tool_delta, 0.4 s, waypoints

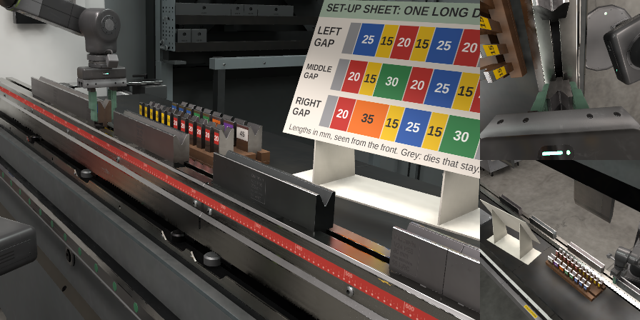R -335 289 1509, 0 100 0, -83 0 -56, 36. Base. Camera 339, 1 25 97, 100 -3 0

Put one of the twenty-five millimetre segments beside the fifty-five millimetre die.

R500500507500500500519
